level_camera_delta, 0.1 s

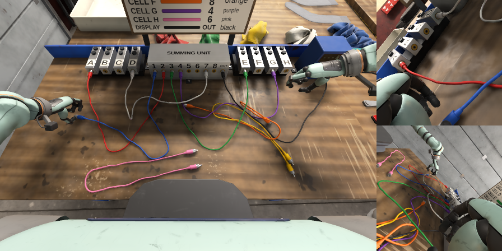R 320 383 320, -29 96 4, -94 -29 14, 14, tips 14 21 91, 14 58 92, 5 36 62. L -401 501 298, 0 100 0, -23 0 -97, 13, tips 14 -21 90, 14 -58 92, 6 -36 62. Base. Head 0 57. Camera 527, 0 89 45, 100 0 0

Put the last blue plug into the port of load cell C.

R500500500500500500501t500500500i500500500m500500499 L502516501500500500501t500500500i500499500m500500500 B500500500
